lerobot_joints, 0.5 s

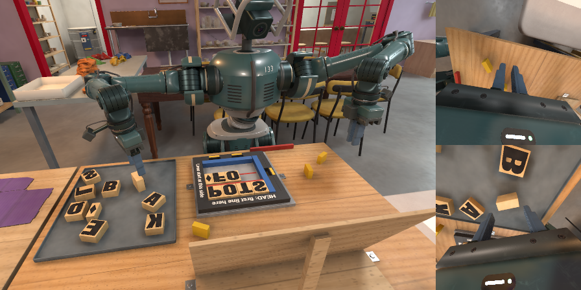R joints 113 84 -105 111 -79 97 89, 366 -399 82, -4 8 -100, -88 -48 0, 62. L joints 134 58 -124 119 -69 84 -36, 382 260 115, 0 1 -100, 100 2 0, 14. Torso joints 318. Base. Camera 978 -230 482, -86 10 -50, 13 99 -2
{"right_j1.pos": 113.4, "right_j2.pos": 83.6, "right_j3.pos": -104.5, "right_j4.pos": 111.1, "right_j5.pos": -79.5, "right_j6.pos": 97.0, "right_j7.pos": 89.1, "right_grip.pos": 56, "left_j1.pos": 133.7, "left_j2.pos": 58.5, "left_j3.pos": -124.1, "left_j4.pos": 118.9, "left_j5.pos": -69.5, "left_j6.pos": 84.4, "left_j7.pos": -36.1, "left_grip.pos": 13, "t1.pos": 317.9, "forward.pos": 0.0, "left.pos": 0.0, "turn_left.pos": 0.0}

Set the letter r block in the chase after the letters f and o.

{"right_j1.pos": 113.9, "right_j2.pos": 76.0, "right_j3.pos": -111.5, "right_j4.pos": 139.8, "right_j5.pos": -116.0, "right_j6.pos": 106.4, "right_j7.pos": 119.6, "right_grip.pos": 56, "left_j1.pos": 133.8, "left_j2.pos": 58.5, "left_j3.pos": -124.0, "left_j4.pos": 118.9, "left_j5.pos": -69.3, "left_j6.pos": 84.6, "left_j7.pos": -36.2, "left_grip.pos": 13, "t1.pos": 316.6, "forward.pos": 0.0, "left.pos": 0.0, "turn_left.pos": 0.0}
